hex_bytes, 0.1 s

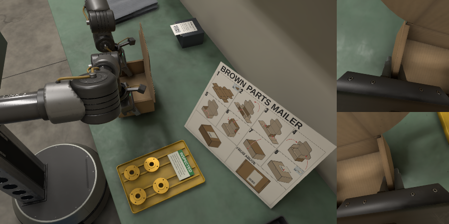R -123 857 580, 34 94 8, 22 0 -97, 9. L -171 857 784, 33 94 8, 22 1 -97, 9. Base. Camera 899, 0 83 56, 100 0 0

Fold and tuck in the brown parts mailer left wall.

800800800800800800FFF800800800800800800FFF801800805
